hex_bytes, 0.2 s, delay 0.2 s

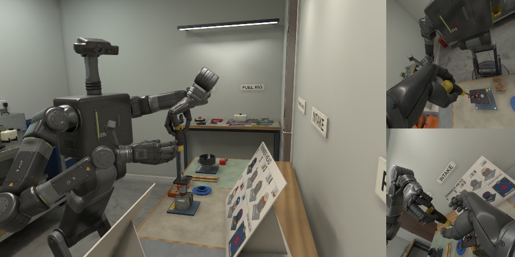R -105 241 926, 51 2 86, 86 -1 -51, 60, tips 15 9 124, 21 85 126, 4 84 125, -12 85 121, -28 87 109. L -58 215 984, -1 100 0, 99 1 11, 25, tips 15 -27 124, 24 -66 125, 6 -68 125, -10 -41 56, -22 -41 51. Base. Camera 1420, -1 20 98, 100 3 0

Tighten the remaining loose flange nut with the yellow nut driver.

8037F880B8008008005DC80080080080080080080080080080080080080080080080E7FF7FE800800800E597FC87982D80C7D580F8017CF810800800800800800800800800800
